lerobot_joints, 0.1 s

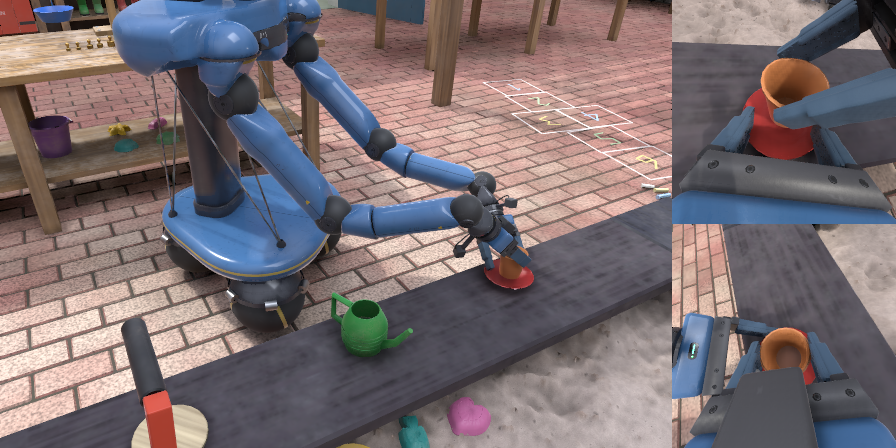R joints -1 35 73 26 -69 -35, 762 -106 89, 59 43 -68, 59 -81 1, 65. L joints -14 44 44 43 -55 119, 747 -82 38, 41 -68 -61, -86 -50 -1, 80. Torso joints 41. Camera 641 -1262 849, -24 81 -53, 96 29 1
{"right_j1.pos": -1.5, "right_j2.pos": 34.7, "right_j3.pos": 73.4, "right_j4.pos": 26.1, "right_j5.pos": -68.8, "right_j6.pos": -35.4, "right_grip.pos": 69, "left_j1.pos": -14.2, "left_j2.pos": 44.1, "left_j3.pos": 44.2, "left_j4.pos": 43.5, "left_j5.pos": -54.7, "left_j6.pos": 119.1, "left_grip.pos": 85, "t1.pos": 40.9}

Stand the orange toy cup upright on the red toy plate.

{"right_j1.pos": -1.5, "right_j2.pos": 34.3, "right_j3.pos": 71.9, "right_j4.pos": 26.5, "right_j5.pos": -67.2, "right_j6.pos": -36.2, "right_grip.pos": 64, "left_j1.pos": -14.2, "left_j2.pos": 44.2, "left_j3.pos": 43.4, "left_j4.pos": 43.4, "left_j5.pos": -54.7, "left_j6.pos": 119.0, "left_grip.pos": 85, "t1.pos": 40.6}
